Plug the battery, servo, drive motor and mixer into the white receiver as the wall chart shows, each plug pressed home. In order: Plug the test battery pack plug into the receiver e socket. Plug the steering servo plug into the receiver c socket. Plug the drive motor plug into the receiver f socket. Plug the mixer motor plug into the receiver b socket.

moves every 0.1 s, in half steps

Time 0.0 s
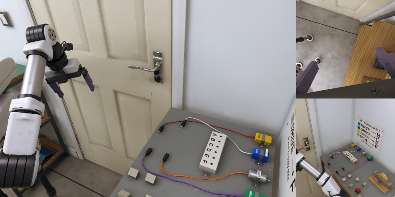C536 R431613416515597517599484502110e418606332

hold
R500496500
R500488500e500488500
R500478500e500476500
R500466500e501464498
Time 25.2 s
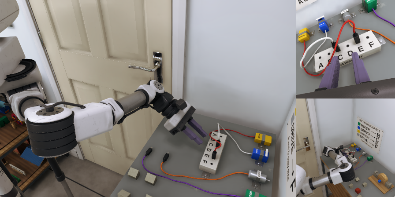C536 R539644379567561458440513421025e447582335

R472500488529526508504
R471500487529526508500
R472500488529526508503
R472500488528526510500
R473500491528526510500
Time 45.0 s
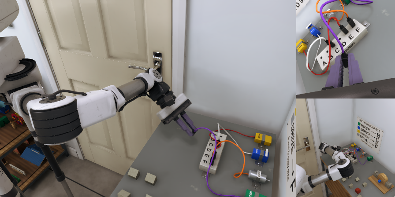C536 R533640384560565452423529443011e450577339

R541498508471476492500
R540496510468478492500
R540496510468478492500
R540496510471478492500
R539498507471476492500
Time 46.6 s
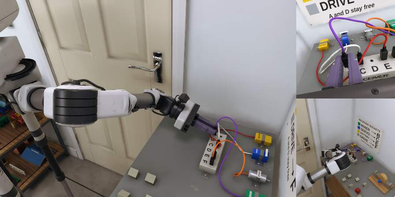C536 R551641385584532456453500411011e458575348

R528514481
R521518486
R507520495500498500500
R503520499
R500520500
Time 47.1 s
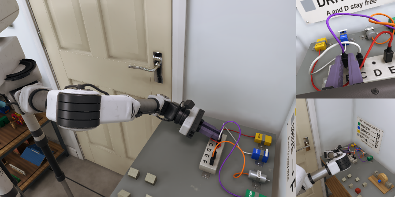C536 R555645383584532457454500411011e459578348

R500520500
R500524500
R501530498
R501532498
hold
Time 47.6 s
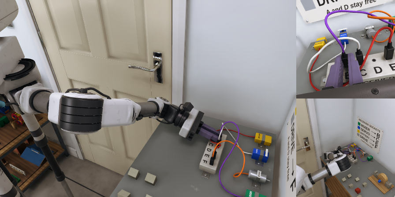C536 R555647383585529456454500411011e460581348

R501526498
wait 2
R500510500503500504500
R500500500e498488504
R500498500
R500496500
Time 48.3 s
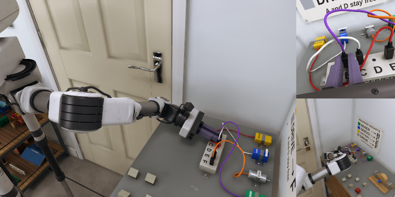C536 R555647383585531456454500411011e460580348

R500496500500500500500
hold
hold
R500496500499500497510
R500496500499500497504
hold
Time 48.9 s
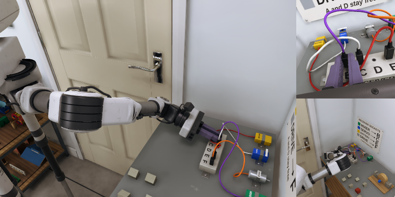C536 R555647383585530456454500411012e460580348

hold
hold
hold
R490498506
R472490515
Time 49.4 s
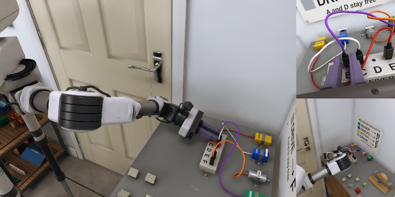C536 R554646383585530456454500411015e460579348

R450478526503500504509
R436466532504500509500
R429454537509500518527e469462486
R428446539511500526500e463486467
R437448535513500527524e466504462
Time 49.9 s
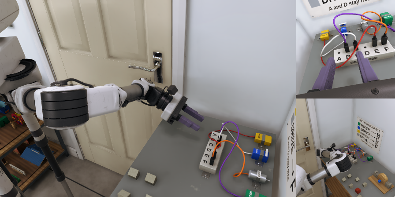C536 R537636392580544459454500411048e453573344

R451458524511500522500e474512468
R469474516508500515500e486510484
hold
hold
R500500500
hold
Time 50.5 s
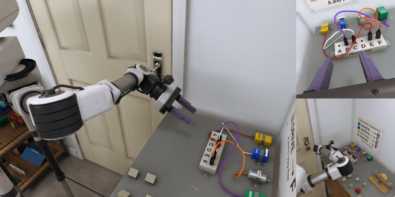C536 R532631395576553461454500411050e450575340

hold
hold
hold
hold
hold
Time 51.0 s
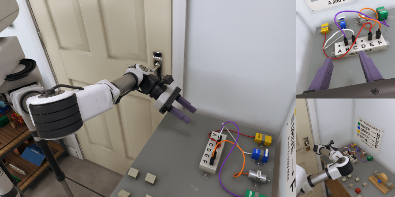C536 R532631395576553461454500411050e450575340

hold
hold
hold
hold
hold
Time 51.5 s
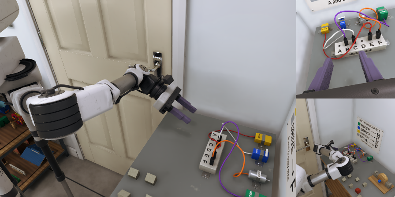C536 R532631395576553461454500411050e450575340

done
